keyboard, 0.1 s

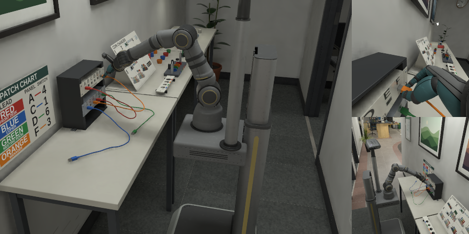R -343 598 1682, -68 72 12, 16 0 99, 3, tips 13 28 104, 13 49 106, 6 38 52. Base. Camera 797, 1 44 90, 100 -2 0

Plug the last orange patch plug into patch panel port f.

> a2 r1 x3 thumb 1 5 -4 index 1 -5 -4
